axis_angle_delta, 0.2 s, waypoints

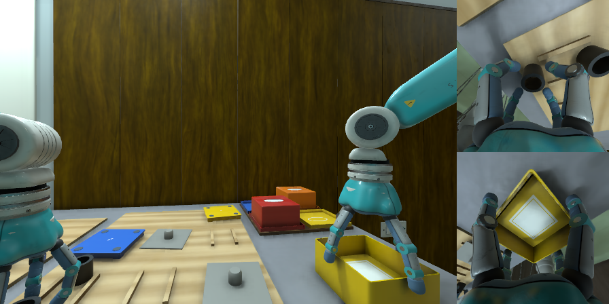R 471 -239 67, 1 2 -100, -99 -14 -1, 126, tips 0 -73 124, 70 0 124, 0 71 124, -70 0 124. L 391 267 38, 0 -1 -100, 87 49 0, 55, tips 0 34 123, 35 0 123, 0 -34 123, -34 0 123. Base. Head 0 0. Camera 168 0 242, 100 0 0, 0 -100 0

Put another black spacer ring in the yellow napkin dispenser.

right position: 0.0 0.3 2.6; rotation: -0.89 -0.07 -0.45 0.5; gripper: 10.9; thumb: 0.0 1.2 -0.1; index: -0.9 0.0 -0.1; middle: 0.0 -1.1 -0.1; ring: 1.1 0.0 -0.1
left position: 0.0 0.0 0.0; rotation: -0.96 0.23 0.13 0.3; gripper: 3.4; thumb: 0.0 -1.2 0.0; index: -1.2 0.0 0.0; middle: 0.0 1.1 0.0; ring: 1.2 0.0 0.0
base: 0.0 0.0 0.0
